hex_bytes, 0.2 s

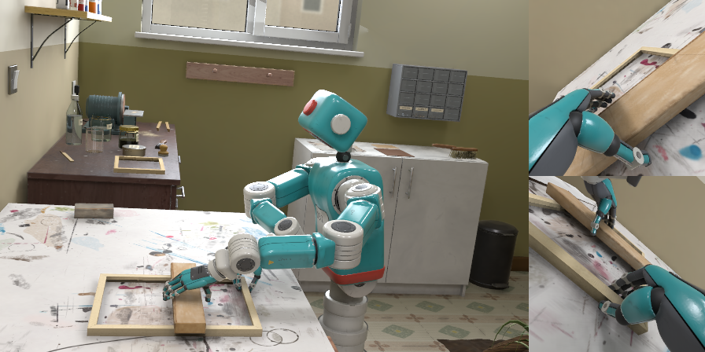R 0 538 1288, -17 92 -34, -96 -24 -18, 11, tips 10 17 82, 13 37 83, 3 37 83, -8 36 81, -18 37 72. L -111 520 1177, -21 93 32, 97 16 16, 63, tips 10 11 79, 13 -74 80, 3 -74 81, -8 -74 78, -18 -72 65. Camera 551, 2 21 98, 100 -9 0

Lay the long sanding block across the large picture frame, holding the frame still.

800800800800800800FFF800800800800800800800800800800800800800800800831847730800800800000800800800800800800800800800800800800800800800
